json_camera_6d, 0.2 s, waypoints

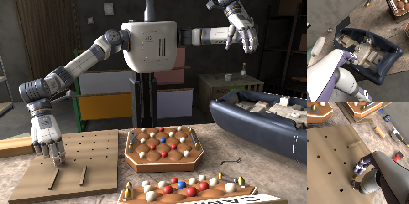R -300 175 682, 2 93 36, 53 29 -79, 22, tips 15 28 125, 24 65 126, 6 66 125, -10 40 66, -21 39 59. L 346 -222 893, 2 93 36, -38 -33 86, 96, tips 15 12 123, 21 -106 124, 4 -106 125, -13 -107 122, -28 -104 102. Base. Camera 436, -2 -93 -36
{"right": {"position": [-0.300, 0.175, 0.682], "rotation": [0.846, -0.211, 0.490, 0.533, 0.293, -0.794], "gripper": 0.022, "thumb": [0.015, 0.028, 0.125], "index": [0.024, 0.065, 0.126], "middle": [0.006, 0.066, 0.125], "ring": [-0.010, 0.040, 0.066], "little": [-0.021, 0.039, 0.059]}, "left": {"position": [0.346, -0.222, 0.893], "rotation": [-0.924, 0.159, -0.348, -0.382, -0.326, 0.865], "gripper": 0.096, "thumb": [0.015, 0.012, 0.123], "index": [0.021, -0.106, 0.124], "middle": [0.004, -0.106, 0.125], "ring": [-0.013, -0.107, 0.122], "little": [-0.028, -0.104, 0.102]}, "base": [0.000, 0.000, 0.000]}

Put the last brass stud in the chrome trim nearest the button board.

{"right": {"position": [-0.300, 0.177, 0.683], "rotation": [0.846, -0.211, 0.490, 0.533, 0.292, -0.794], "gripper": 0.011, "thumb": [0.015, 0.033, 0.125], "index": [0.024, 0.058, 0.126], "middle": [0.006, 0.061, 0.125], "ring": [-0.010, 0.040, 0.066], "little": [-0.021, 0.039, 0.059]}, "left": {"position": [0.347, -0.221, 0.893], "rotation": [-0.924, 0.159, -0.348, -0.382, -0.327, 0.864], "gripper": 0.096, "thumb": [0.015, 0.012, 0.123], "index": [0.021, -0.106, 0.124], "middle": [0.004, -0.106, 0.125], "ring": [-0.013, -0.107, 0.122], "little": [-0.028, -0.104, 0.102]}, "base": [0.000, 0.000, 0.000]}
